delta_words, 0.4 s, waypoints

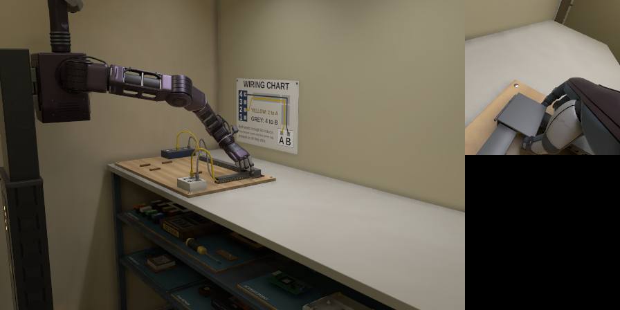R 53 400 1689, 28 94 21, 60 -1 -80, 32, tips 13 8 105, 13 67 105, 5 38 52, -9 36 47, -18 35 43. Base. Camera 1287, 0 20 98, 100 0 0

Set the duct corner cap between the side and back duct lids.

R right 4 down 1 near 1 close 15t499516498i502484497m500500500r500500500l500500500 B500500500
